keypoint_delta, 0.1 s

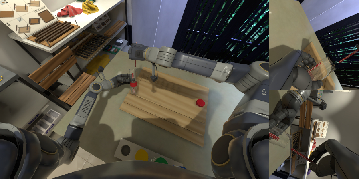R 8 387 491, 0 53 85, -100 -5 3, 2, tips 15 38 124, 24 54 126, 6 54 125, -10 42 56, -22 42 51. L -14 523 422, 100 2 4, 5 -50 -86, 41, tips 15 -18 124, 21 -74 125, 4 -74 125, -13 -74 121, -27 -69 109. Base. Head 0 57. Camera 670, 0 84 54, 100 0 0

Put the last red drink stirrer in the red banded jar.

R482505497495499501504499500t501511497i498494498m500495498r499500501l501499501 L500500500499507512500492487t501461487i499521494m501514495r500504500l499500500 E500499
